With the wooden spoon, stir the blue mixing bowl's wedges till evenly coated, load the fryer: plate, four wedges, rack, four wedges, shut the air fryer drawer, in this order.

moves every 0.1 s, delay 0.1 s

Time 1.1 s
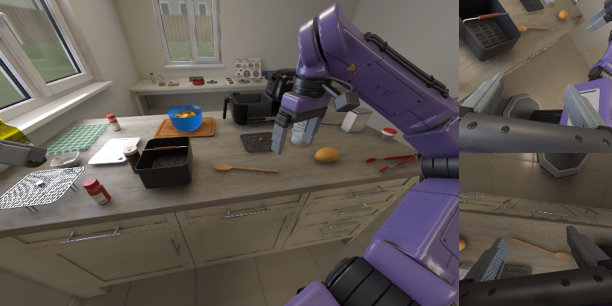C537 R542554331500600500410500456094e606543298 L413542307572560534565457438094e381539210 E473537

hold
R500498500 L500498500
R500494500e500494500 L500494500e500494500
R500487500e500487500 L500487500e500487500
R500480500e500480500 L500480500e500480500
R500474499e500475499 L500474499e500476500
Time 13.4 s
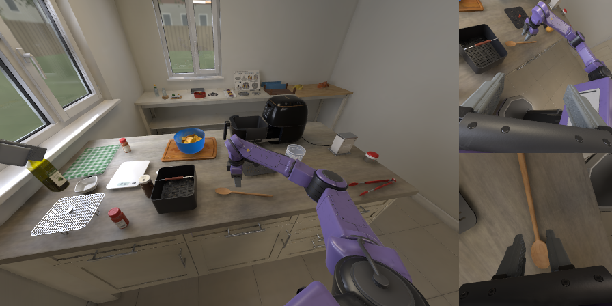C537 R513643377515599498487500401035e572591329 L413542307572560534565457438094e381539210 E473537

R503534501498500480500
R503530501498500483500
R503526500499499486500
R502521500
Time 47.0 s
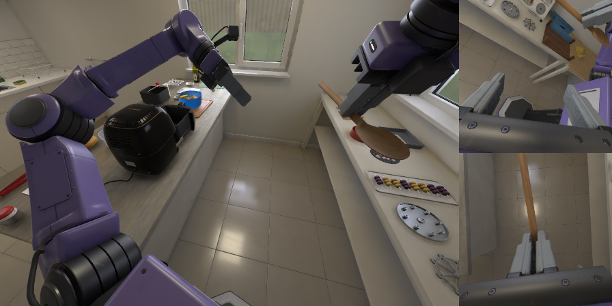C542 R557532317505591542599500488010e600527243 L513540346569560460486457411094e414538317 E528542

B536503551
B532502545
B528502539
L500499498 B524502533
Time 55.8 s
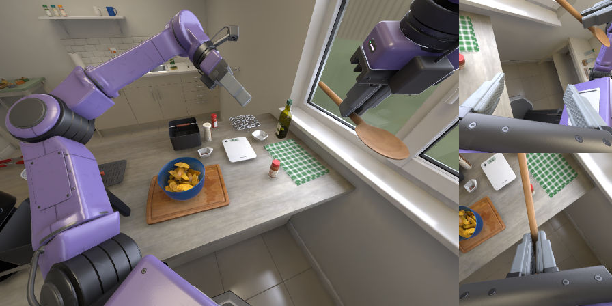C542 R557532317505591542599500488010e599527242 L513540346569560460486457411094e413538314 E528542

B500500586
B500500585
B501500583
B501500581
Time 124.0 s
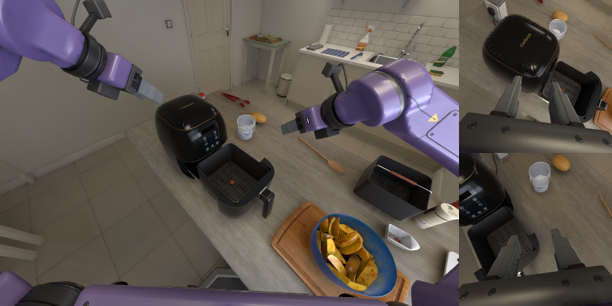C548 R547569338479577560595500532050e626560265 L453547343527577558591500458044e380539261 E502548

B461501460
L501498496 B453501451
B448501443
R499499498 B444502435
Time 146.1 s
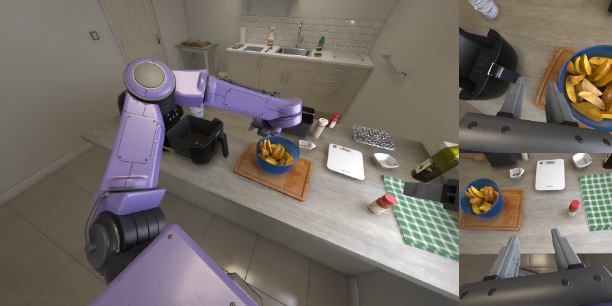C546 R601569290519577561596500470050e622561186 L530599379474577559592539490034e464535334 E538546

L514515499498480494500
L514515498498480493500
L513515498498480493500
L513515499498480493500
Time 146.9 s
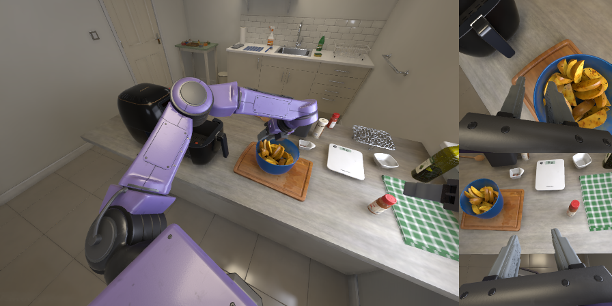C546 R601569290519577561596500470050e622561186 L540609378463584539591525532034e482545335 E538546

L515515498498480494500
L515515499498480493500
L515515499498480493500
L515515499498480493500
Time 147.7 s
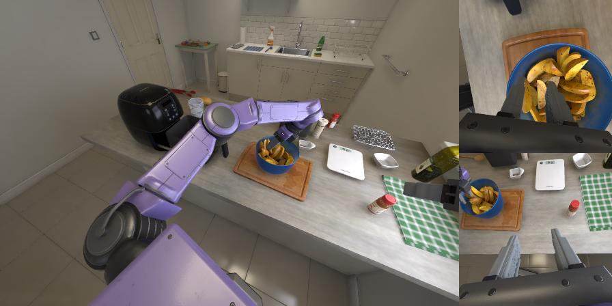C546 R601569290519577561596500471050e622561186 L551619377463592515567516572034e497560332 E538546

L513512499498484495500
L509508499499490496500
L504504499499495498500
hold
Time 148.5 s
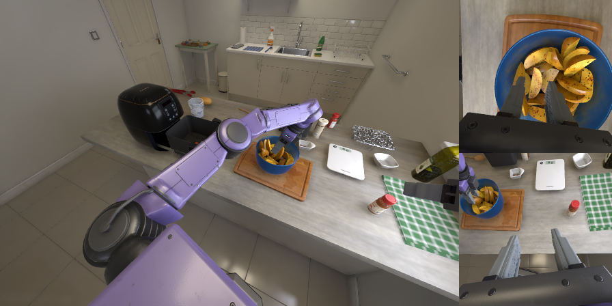C546 R601569290519577561596500471050e622561186 L555624376467594505553514583034e503566329 E538546

L497539501
L496543501
L495542501
L493536501
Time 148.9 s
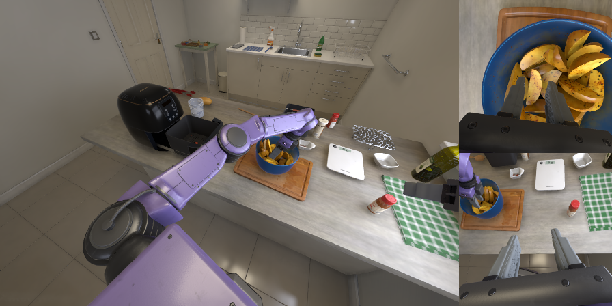C546 R601569290519577561596500471050e622561186 L554639377466594505553514583034e502573329 E538546

L493528501
L493521501
L496512501
hold
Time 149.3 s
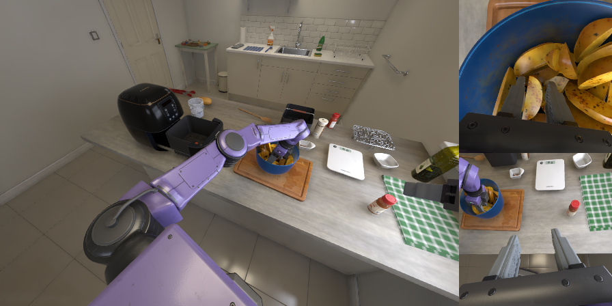C546 R601569290519577561596500471050e622561186 L551647377467594506554514583034e500576331 E538546

L499503500500500500497
hold
L499503500500500500497
L499503500500500501497
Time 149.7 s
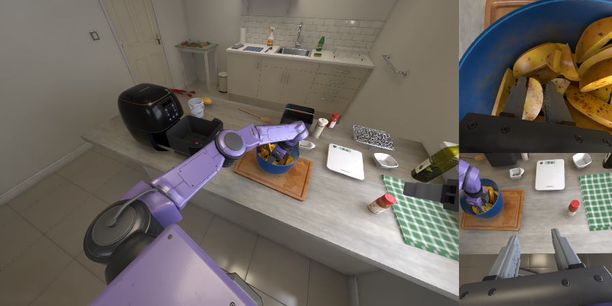C546 R601569290519577562596500471050e622561186 L552647377467594506554513583029e500576332 E538546

L499503500499500501497
L499502500499500501497
L499502500499500500497
L499502500500500500497
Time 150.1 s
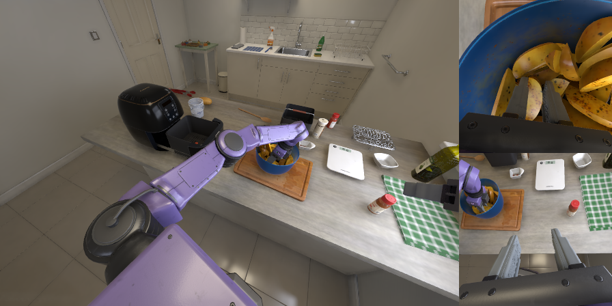C546 R601569290519577562596500471050e622561186 L552647377467594506554514583025e500577331 E538546

hold
L498502500500500501497
hold
hold
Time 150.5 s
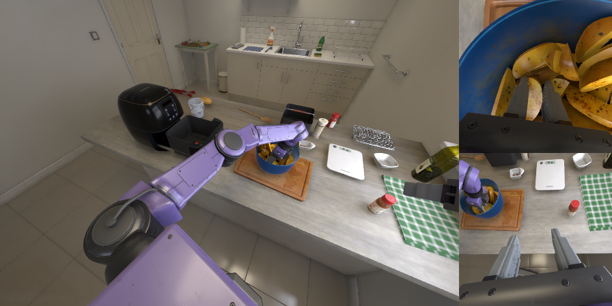C546 R601569290519577562596500471050e622561186 L551647377467594506554513583025e500576331 E538546

L499502500
L499499500
L500495500
L502486500
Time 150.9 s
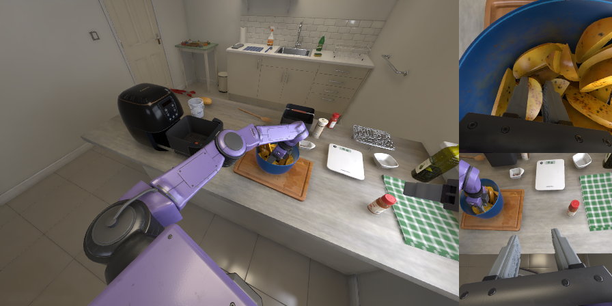C546 R601569290519577561596500471050e622561186 L551646377466594506554514583025e500576331 E538546

L504476499
L505464500
L504455500
L503446502
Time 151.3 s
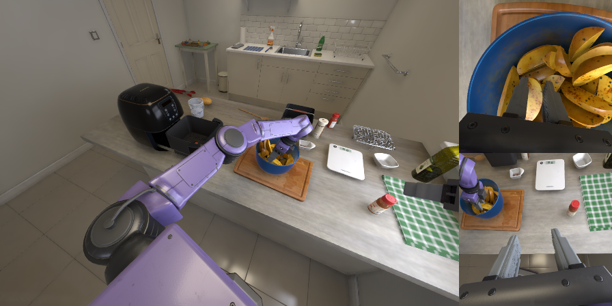C546 R601569290519577561596500471050e622561186 L553636377466594506554514583025e500571331 E538546

L501443502
L498443503500503500500
L495449503501507501500
L489461503502512503500
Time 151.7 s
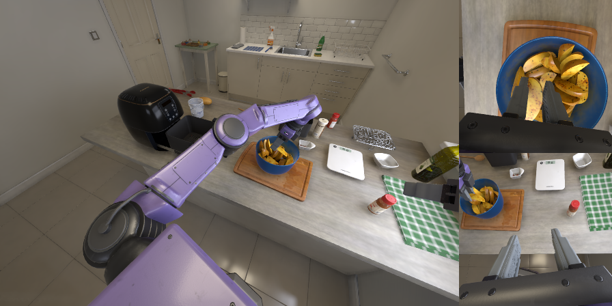C546 R601569290519577561596500471050e622561186 L552614378467594509558513580025e499560330 E538546

L484474502503517504500
L480485503503520504500
L479491502503521504500
L479493502503521504500
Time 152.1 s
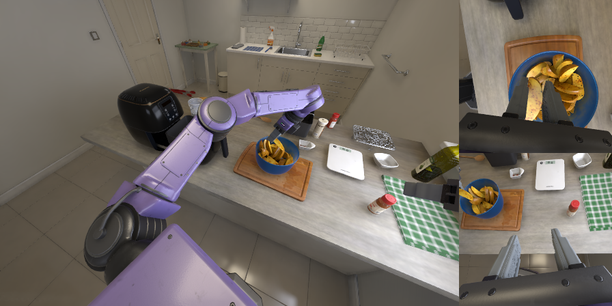C546 R601569290519577562596500471050e622561186 L547609379466592519573513567025e489551334 E538546

L480494501504521504500
L481494501504521504500
L481495501503521504500
L481495502503521504500
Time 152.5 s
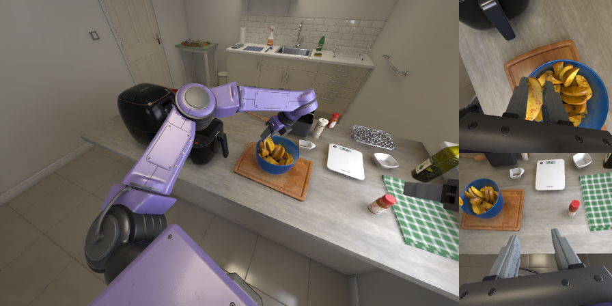C546 R601569290519577562596500471050e622561186 L540607380468589533587514546025e478545337 E538546

L481495502503521504500
L481494501504521505500
L481494501504520505500
L482494501504520504500
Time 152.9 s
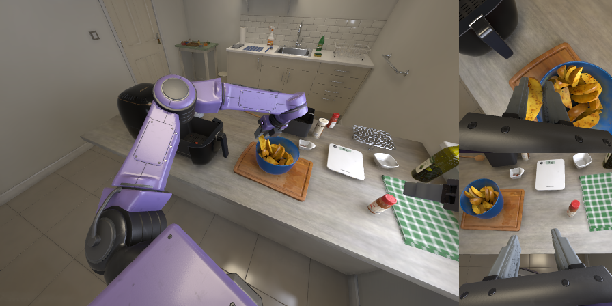C546 R601569290519577561596500471050e622561186 L533605380473586544596518523025e467542338 E538546

L482495501503520504500
L482495501503521504500
L482495501503521504500
L482494501503521504500
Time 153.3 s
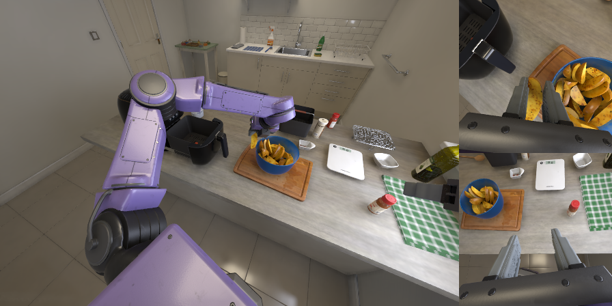C546 R601569290519577562596500471050e622561186 L526603381482582554598522499025e455540338 E538546

L482495500503520504500
L484495500504519504500
L486496500503517504500
L491497500502511502500
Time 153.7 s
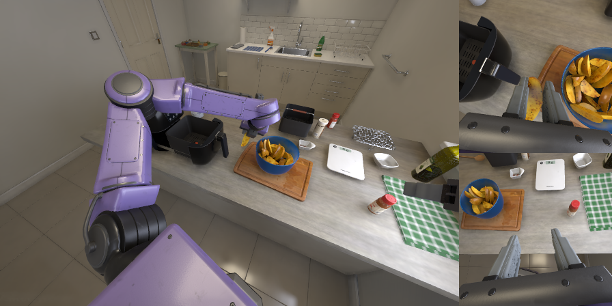C546 R601569290519577562596500471050e622561186 L520601381493579561593528474025e444540337 E538546

hold
hold
hold
L490501507498499500500
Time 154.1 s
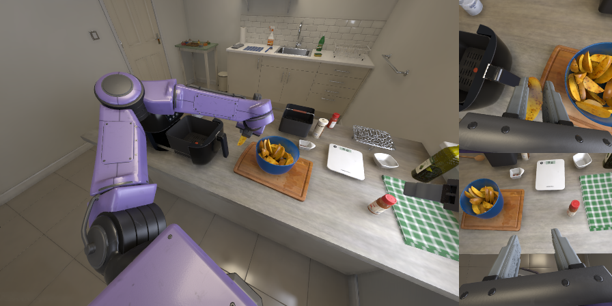C546 R601569290519577561596500471050e622561186 L519601381495579561592528472025e441540336 E538546

L478502516496499499500
L463503526493498497500
L454505532492497496500
L449506536491496496500
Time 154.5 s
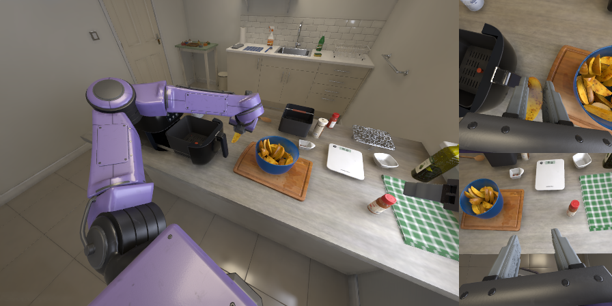C546 R601569290519577562596500471050e622561186 L509602389495583555593523473025e431545336 E538546

L449506537490496496500
L449505537490495496500
L449504537491495496500
L448505537491496496500
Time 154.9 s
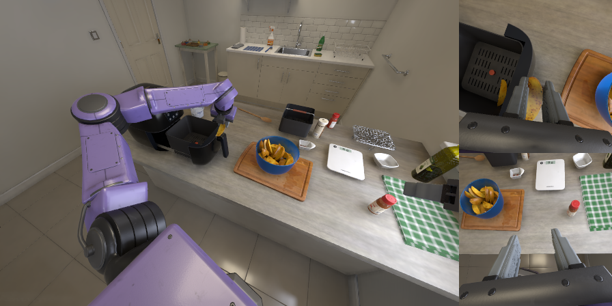C546 R601569290519577562596500471050e622561186 L488604404498590543596514476025e421552334 E538546

L448505538491496496500
L448505538490496496500
L448505537490496496500
L449504537491496496500
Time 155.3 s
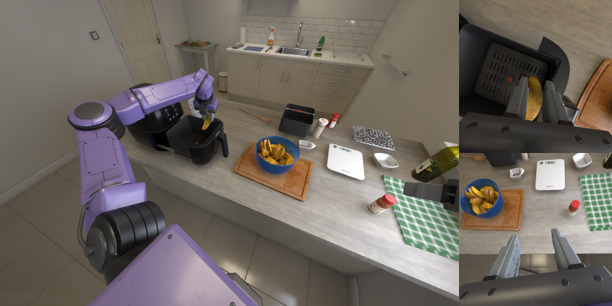C546 R601569290519577562596500471050e622561186 L472606416500595532597507478025e419556334 E538546

L450506536491496496500
L454515533492496497500
L461528528493497498500
L473543519496498499500
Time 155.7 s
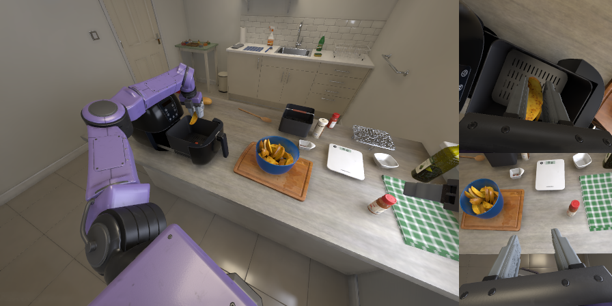C546 R601569290519577562596500471050e622561186 L454613430503598521598500483025e426557337 E538546

L485554511
L493559505
L495559502
L496551501
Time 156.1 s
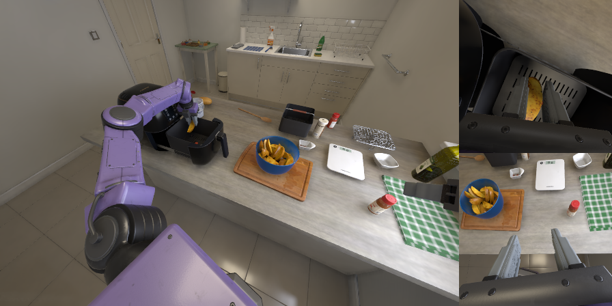C546 R601569290519577561596500471050e622561186 L451631432503598520599500483025e428564340 E538546

L498541500
L500531500
L500524500
L500515500
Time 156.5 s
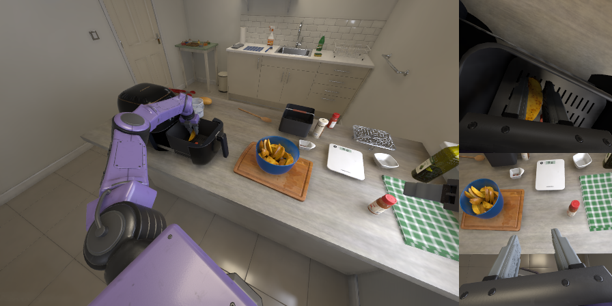C546 R601569290519577561596500471050e622561186 L450643432503598520599500483025e430569341 E538546

hold
L500501499
hold
hold
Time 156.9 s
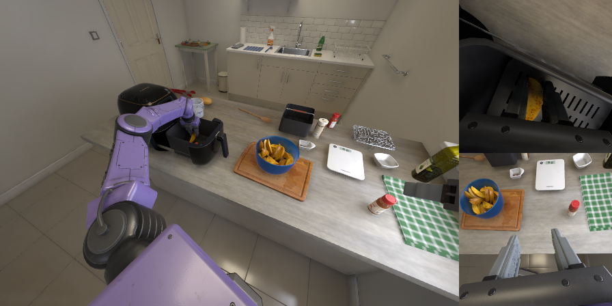C546 R601569290519577561596500471050e622561186 L450645432503598521599500483025e430569341 E538546

L500500500500500500514
hold
hold
hold
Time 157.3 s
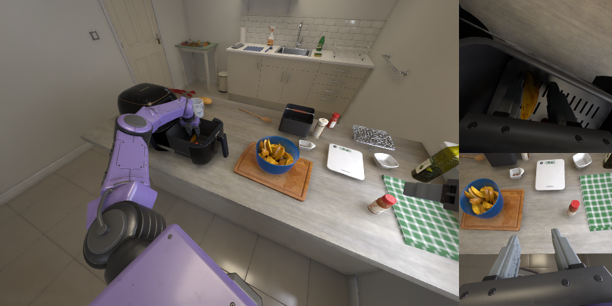C546 R601569290519577561596500471050e622561186 L450645432503598521599500483039e430569341 E538546

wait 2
L500497500
L501486499
L502472499
L504456498
L504444497
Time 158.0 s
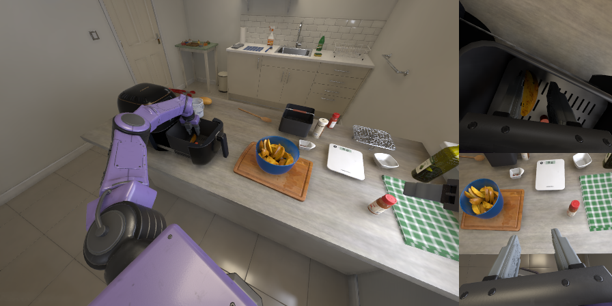C546 R601569290519577561596500471050e622561186 L451639432503598521599500483039e429566340 E538546

L505437497
L506436496500500500497
L514441491501501501500
L524449484503502503500
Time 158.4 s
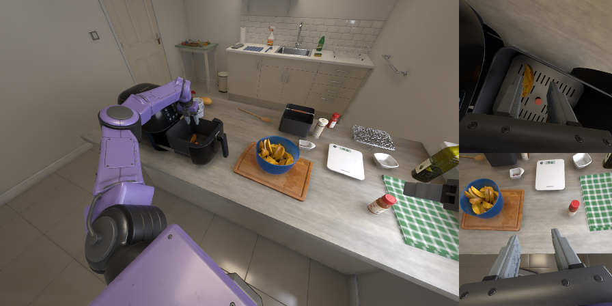C546 R601569290519577561596500471050e622561186 L453617431504598521599500483036e426558338 E538546

L537464475506503505500
L545478469508503507500
L550488465509504507500
L552491465509504507500
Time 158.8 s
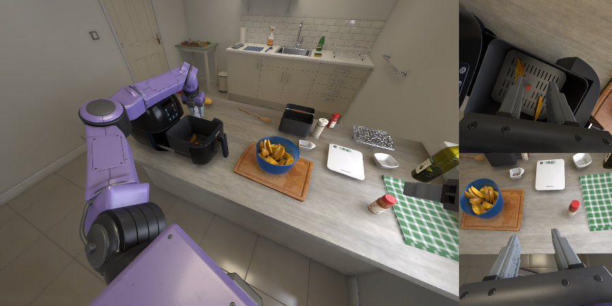C546 R601569290519577561596500471050e622561186 L466605422498596529598508480036e422554335 E538546

L552492465509504507500
L552492465509504507500
L552492464509505507500
L552491464509505507500
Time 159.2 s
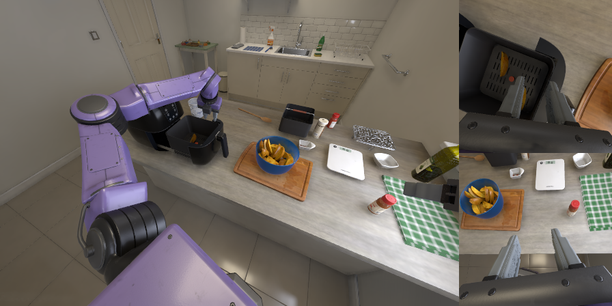C546 R601569290519577561596500471050e622561186 L484602409492591540595519477036e424549334 E538546

L553491464509505507500
L553491464509504507500e533480505
L553491464509504507500
L552491465509504507500
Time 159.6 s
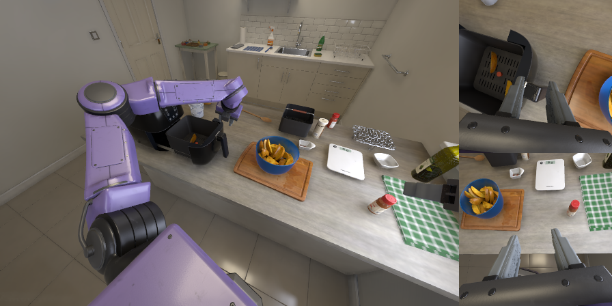C546 R601569290519577561596500470050e622561186 L503599396486585551592530475036e435542336 E538546

L551491465509505507500
L549491467509504506500
L541493471507504505500
L531494478506503504500
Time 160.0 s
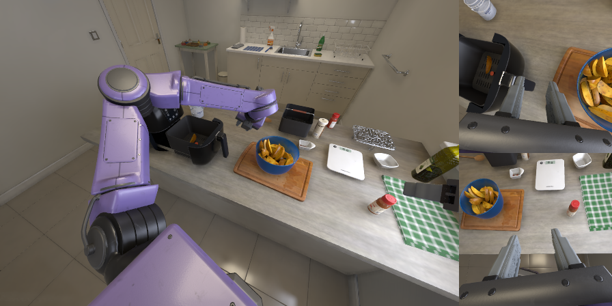C546 R601569290519577561596500470050e622561186 L521596383482577562587541474036e451534335 E538546

L517497488
L507499495
hold
hold
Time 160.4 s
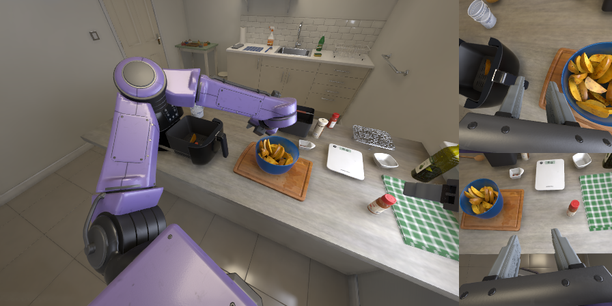C546 R601569290519577561596500471050e622561186 L527595379481574565586544474036e456533334 E538546

hold
L504503502498506503503
L508506505496513506500
L510509507494518508500
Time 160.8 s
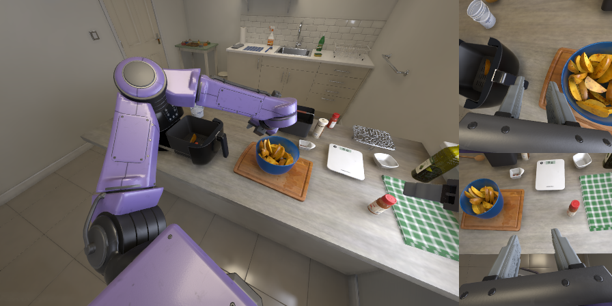C546 R601569290519577562596500471050e622561186 L528596380483574565582547468039e457533334 E538546

L510510507494520508500
L510511507493520508500
L511511506494520508500
L511511506493520508500
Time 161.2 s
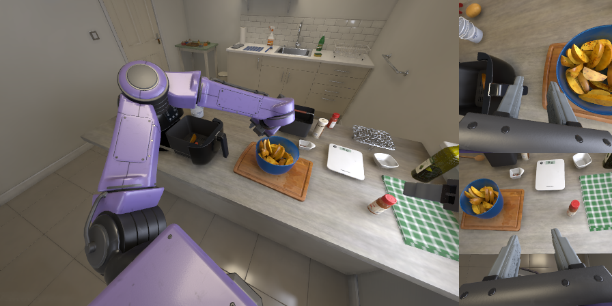C546 R601569290519577561596500471050e622561186 L531599382490578562569550448039e457536335 E538546

L512510506494520508500
L511511506493521508500
L511511506494521508500
L510511506494520508500
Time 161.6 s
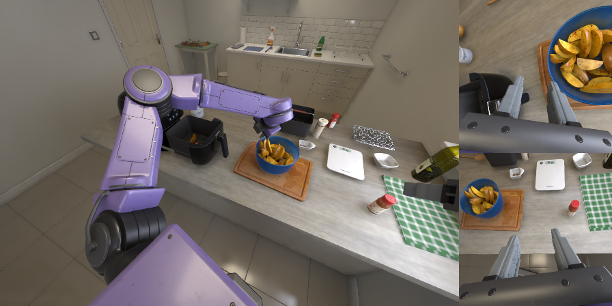C546 R601569290519577561596500471050e622561186 L536603384498582557545552427039e457538337 E538546

L510511505494520508500
L511510505493520508500
L511511505493520508500
L510510506494520508500
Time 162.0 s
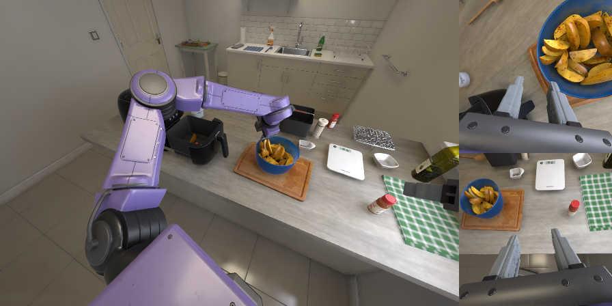C546 R601569290519577561596500471050e622561186 L540607386502587550520548415039e460541338 E538546

L510511506494521508500
L509510506494521508500
L510511505493520508500
L510511505493520508500
